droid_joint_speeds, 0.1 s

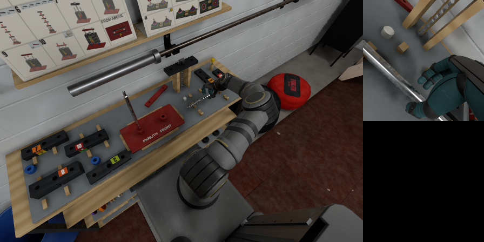R joints 86 78 51 72 -30 29 -50, 444 -389 48, 0 1 -100, 100 -1 0, 34, tips 12 16 105, 18 62 105, 3 63 105. Torso joints 588. Base. Head -36 57. Camera -3 118 786, 44 -32 -84, -58 -81 0

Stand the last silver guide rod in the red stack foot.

[-0.01, 0.02, -0.01, -0.02, 0.00, -0.01, -0.01, 0.58, 0.000, 0.000, 0.000, 0.000, 0.000, 0.000, 0.000, 0.000, 0.000, 0.000, 0.000, 0.000, 0.00, 0.00, 0.00]
